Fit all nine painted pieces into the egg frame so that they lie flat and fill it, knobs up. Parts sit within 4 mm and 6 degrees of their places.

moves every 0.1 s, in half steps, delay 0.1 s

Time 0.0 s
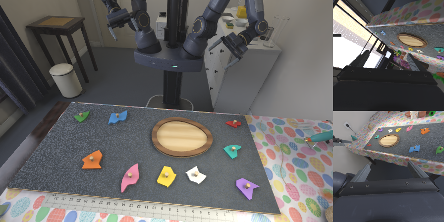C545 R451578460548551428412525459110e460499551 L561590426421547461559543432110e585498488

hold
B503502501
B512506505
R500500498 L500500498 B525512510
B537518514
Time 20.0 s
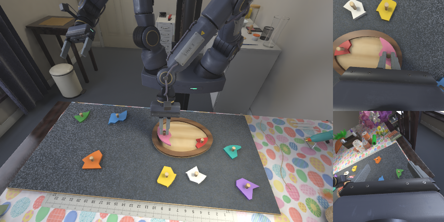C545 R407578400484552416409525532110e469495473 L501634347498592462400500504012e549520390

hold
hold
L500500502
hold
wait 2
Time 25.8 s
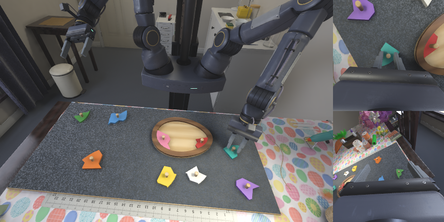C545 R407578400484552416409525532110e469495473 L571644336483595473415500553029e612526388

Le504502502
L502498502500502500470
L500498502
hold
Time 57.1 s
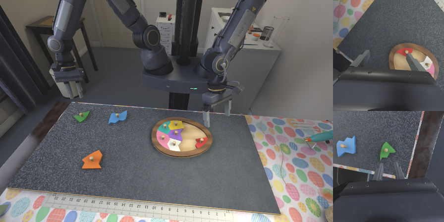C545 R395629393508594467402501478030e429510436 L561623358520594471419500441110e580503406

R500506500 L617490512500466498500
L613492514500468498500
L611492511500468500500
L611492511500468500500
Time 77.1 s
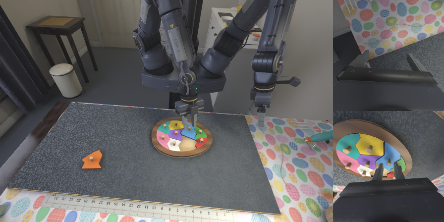C545 R527635359510596473593500536030e492512403 L603620362531593482450500413110e596501416

R413450467498538500500
R390476459498548500500
R378494453498554500500
R370500451498558500500
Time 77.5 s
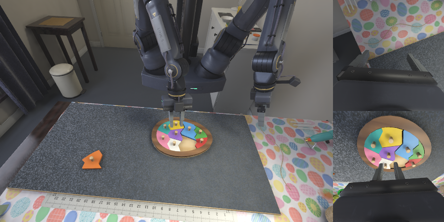C545 R506628351501595470600500506030e481508406 L603620362531593482450500413110e596501416

R374502453496556500500e467508487
R372502453496556502500
R370500453498556502500
R372500453498556502500
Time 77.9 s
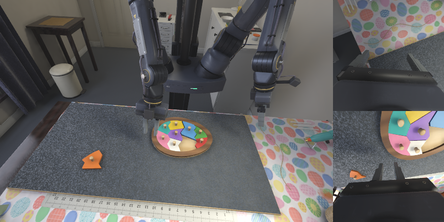C545 R480629341489595470594500466030e475510403 L603620362531593482450500413110e596500416

R372500453498556502500
R376502453498556502500
R376502453498556502500
R376502455498556502500
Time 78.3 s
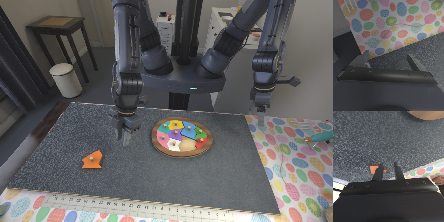C545 R454630331477594476573500432030e469515397 L603620362531593482450500413110e596500416

R386500458498550502500
R397500463498546502500
R424500472498534502500
R449498483498522502500
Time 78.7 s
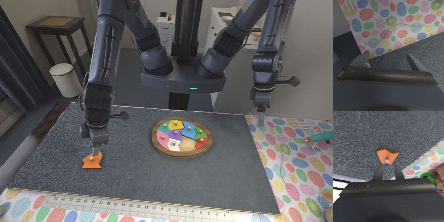C545 R433630323470594484548500412030e463523391 L603620362531593482450500413110e596500416

R475496491498510502500
R492498499
hold
R502498502500500500500
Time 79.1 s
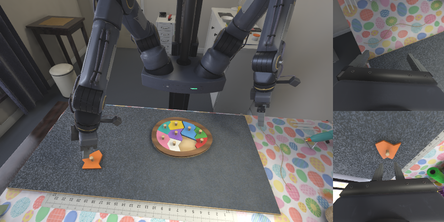C545 R430630322469594485544500410030e463524390 L603620362531593482450500413110e596500416

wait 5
R502498502
hold
hold
hold
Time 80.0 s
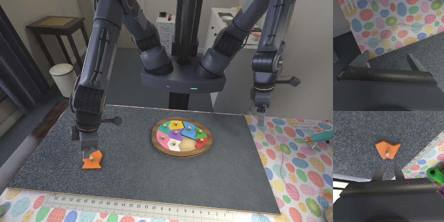C545 R430630322469594485544500410030e463524390 L603620362531593482450500413110e596500416

R502516502
R504534504
R503550506
R501552506
R502548504
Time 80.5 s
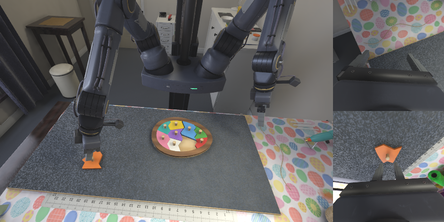C545 R431637323469594485544500410030e464529386 L603620362531593482450500413110e596500416

R502538504
R500520502
hold
hold
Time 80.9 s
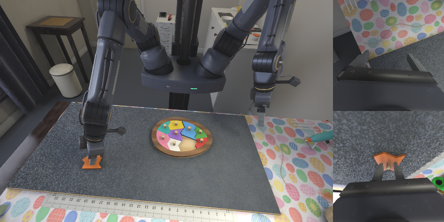C545 R431644323469594485544500410030e464532384 L603620362531593482450500413110e596500416

R502498502500500500470
hold
hold
hold
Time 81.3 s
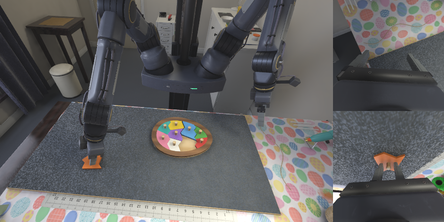C545 R431644323468594485544500410029e464532384 L603620362531593482450500413110e596500416

hold
hold
hold
hold
R500480500
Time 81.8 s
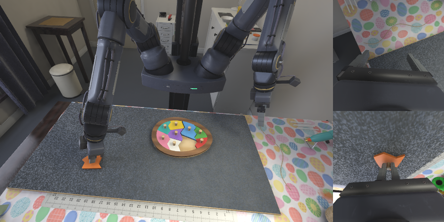C545 R431644323468594485544500410013e464532384 L603620362531593482450500413110e596500416

R504462502500496500500
R518438504500484500500
R537430510500470500500
R555440512500454500500
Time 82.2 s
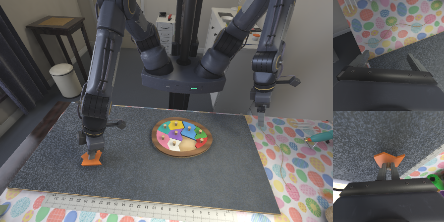C545 R435633323470594481553500415013e464524390 L603620362531593482450500413110e596500416

R569464515500442500500e486458543
R575486516500436500500
R575496516500436500500
R575498516500436500500
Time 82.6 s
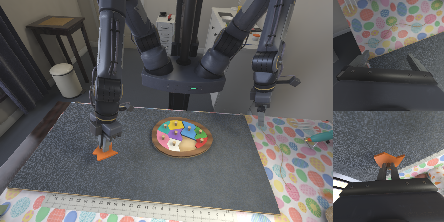C545 R450629326481594471584500446013e462517397 L603620362531593482450500413110e596501416

R573498515500438500500
R575500518500436500500
R577500518500436498500
R575500516500438498500
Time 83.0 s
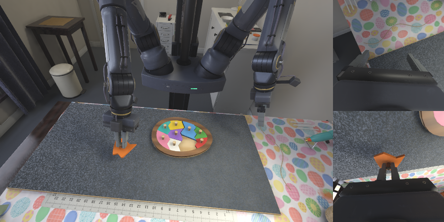C545 R465629329495594465599500488013e457515401 L603620362531593482450500413110e596501416

R575500516500436500500
R577500518500434500500
R575500518500436500500
R575500518500436498500
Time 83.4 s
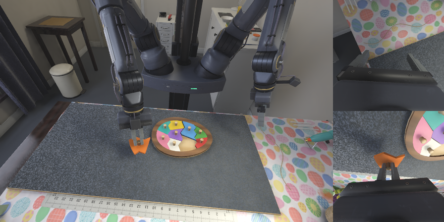C545 R480629332511594467594500533013e451517401 L603620362531593482450500413110e596501416

R575500518500436498500
R577498518500436500500
R575500518500436500500
R577500518500436500500
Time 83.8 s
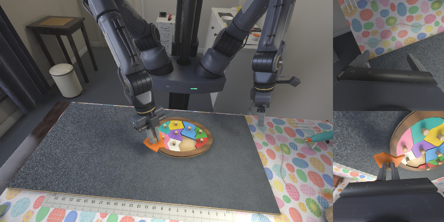C545 R496629336525594476570500572013e445523397 L603620362531593482450500413110e596501416

R573500517500438498500
R577500518500436498500
R578502520500436500500
R576508520498442500500
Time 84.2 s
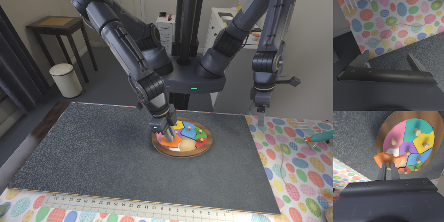C545 R512630339533594489532499595013e445532391 L603620362531593482450500413110e596501416

R575512518498448500500e520548460
R561516514500462500500
R543518510500480500500
R521510506500492498500
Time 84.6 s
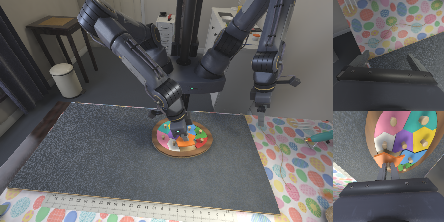C545 R524633342535594499505500600013e449539384 L603620362531593482450500413110e596501416

R508502505
hold
hold
R500510502498500502500
